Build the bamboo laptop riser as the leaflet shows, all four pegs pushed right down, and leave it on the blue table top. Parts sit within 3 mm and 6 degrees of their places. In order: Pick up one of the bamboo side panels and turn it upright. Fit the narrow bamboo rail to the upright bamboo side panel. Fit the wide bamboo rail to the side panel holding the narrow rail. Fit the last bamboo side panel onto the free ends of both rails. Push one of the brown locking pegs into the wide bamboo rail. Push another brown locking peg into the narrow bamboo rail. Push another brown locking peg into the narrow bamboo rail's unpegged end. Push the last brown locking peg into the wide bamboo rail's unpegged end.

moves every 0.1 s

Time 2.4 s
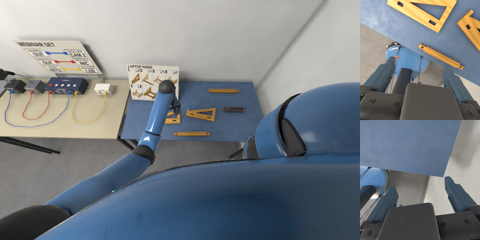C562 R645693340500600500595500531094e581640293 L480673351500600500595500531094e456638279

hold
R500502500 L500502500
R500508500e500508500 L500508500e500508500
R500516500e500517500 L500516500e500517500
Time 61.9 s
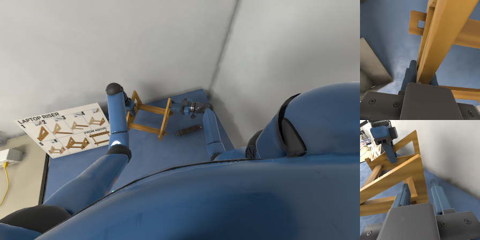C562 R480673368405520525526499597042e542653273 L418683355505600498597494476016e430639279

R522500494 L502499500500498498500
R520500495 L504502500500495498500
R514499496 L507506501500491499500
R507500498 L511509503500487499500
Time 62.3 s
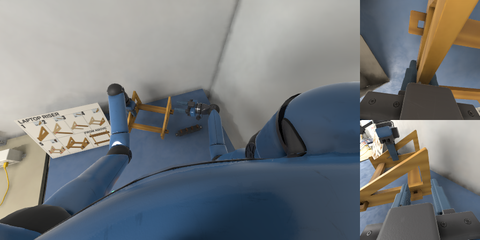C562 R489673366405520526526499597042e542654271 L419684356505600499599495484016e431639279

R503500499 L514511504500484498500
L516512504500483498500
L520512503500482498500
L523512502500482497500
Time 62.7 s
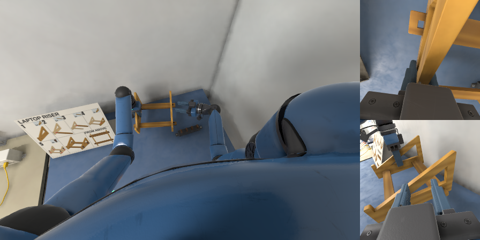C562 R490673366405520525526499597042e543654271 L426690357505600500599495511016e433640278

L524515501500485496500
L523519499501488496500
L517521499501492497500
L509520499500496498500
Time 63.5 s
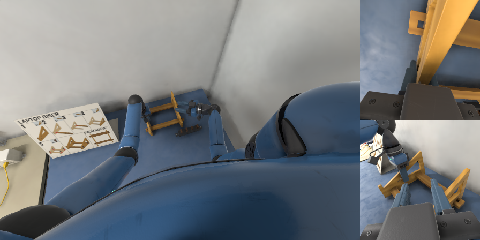C562 R490673366405520525526499597042e543654271 L436706357505600501595495532016e437641277

L501500500500500501500
L500501499500500502500
L500501500499501502500
hold
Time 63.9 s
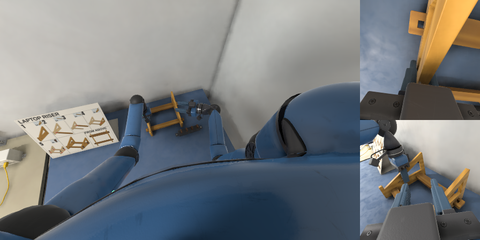C562 R490673366405520525526499597042e542654271 L436707358503600500595497532016e438640278

L500499500500500501500
hold
hold
L500500499500500501528
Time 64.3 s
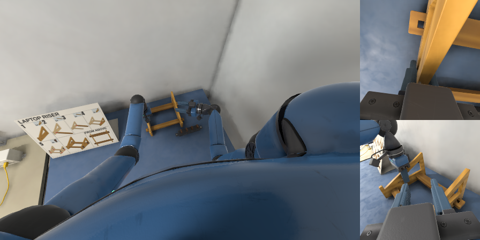C562 R490673366405520525526499597042e542654271 L436707358502600500595498532016e438640278

hold
hold
hold
hold
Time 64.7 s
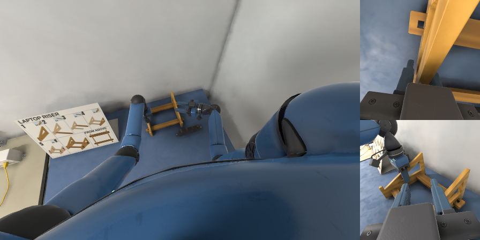C562 R490673366405520525526499597042e542654271 L436707358501600500595499532033e438640278

hold
L500499500
L500494500
L500488500
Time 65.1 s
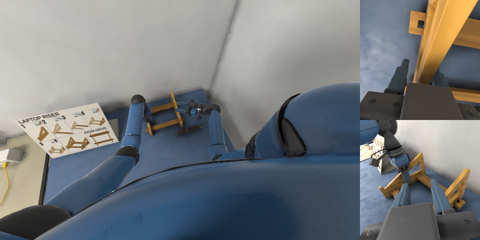C562 R490673366405520525526499597042e542654271 L436707358501600500595499532044e438640278

L500480500
L500473500
L501469499
R500499500 L503467499500501500497
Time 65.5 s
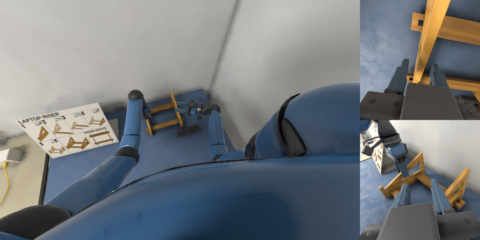C562 R490673366405520525526499597042e542654271 L436697358501600500595499532044e438641278

R500498502501499500500 L508469499500505500497
R500497503502498500500 L515473498501509499500
R501496504503498500500 L523481496502512499500
R501495505503498499500 L529489495502515499500
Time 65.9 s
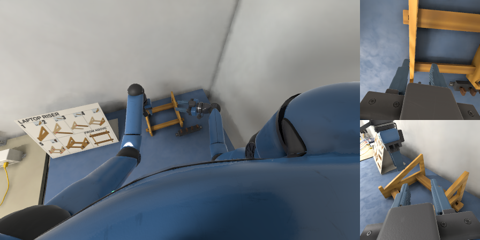C562 R490672367405520524524497597042e543653273 L441684357502600502597498522041e441641277

R501494506503498499500 L531494494502517499500
R501494506504498499500 L532497494503518499500
R501494506504498499500 L533500494503518498500
R500494506503498499500 L534502494503518498500
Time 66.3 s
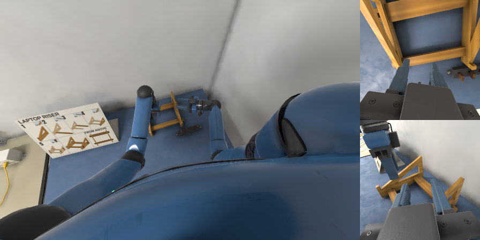C562 R490670369405520522521491597042e543653277 L455682354504600505600496496041e445643274

R500494507503498499500 L534503494503517498500
R500494506503499499500 L534503494504517498500
R500493506503499499500 L534503494504517498500
R500493506504499499500 L534503493503517498500
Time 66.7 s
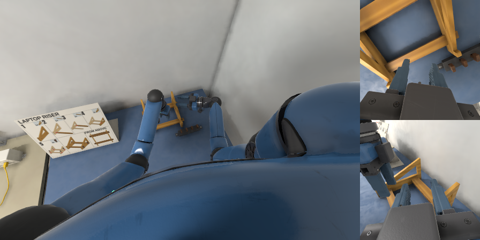C562 R490667373404520521518486597042e543652280 L472683351509599509594495466041e449644271

R500493506 L534504493504517497500
R500494506502500500500 L534505493504517497500
R500493506503500499500 L535505494504517497500
R500493506503500499500 L535505494504517497500
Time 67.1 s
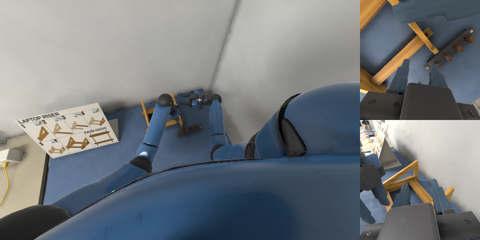C562 R490664375404520521517481597042e543652283 L488685349516598511581494442041e453645268

R499493506502501500500 L534505494504517497500
R499494505502501500500 L533506494505517497500
R499494505502501499500 L534507494505517496500
R499495504 L534507495504517496500
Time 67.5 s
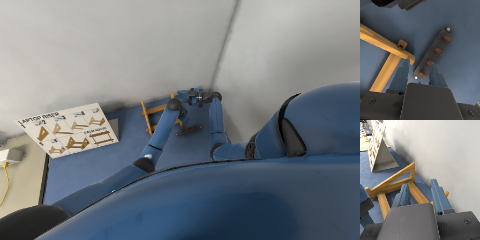C562 R490661378405520523518478596042e543651285 L503688346523596513563495422041e456645267

R499495503501501500500 L534508496504517496500
R500495503502501500500 L533510496505516496500
R500496503 L530514497505515496500
R499497502501501499500 L526516497504513497500
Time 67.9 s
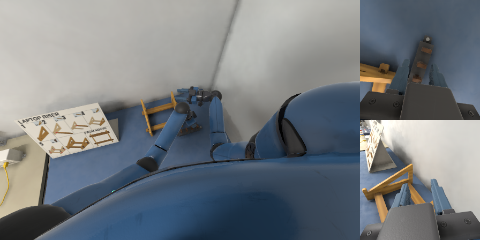C562 R489659379405520524519476595042e543651285 L518693344532594512541498409041e460643267

R499498501 L518515498503510498500
L510512499502506498500
R500499500 L504507499
hold
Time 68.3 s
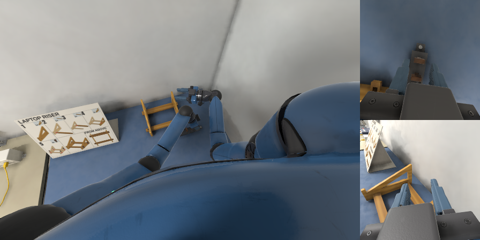C562 R489659380406521525520475595042e543651285 L523699344535593512531500405041e462643268

hold
hold
L500504501
L500509501
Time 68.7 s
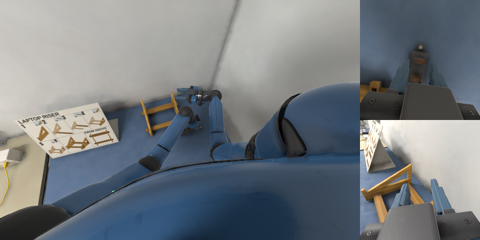C562 R489659380406521525520475595042e543651285 L523700344535593512532500405041e462643268

L499512500
L499513500
L500511500
L500507500
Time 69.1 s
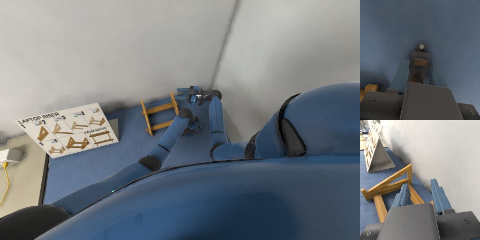C562 R489659380406521525520475595042e543651285 L523705344535593512532500405041e462642268

L500504500
L500501500
hold
L500500499500500500460
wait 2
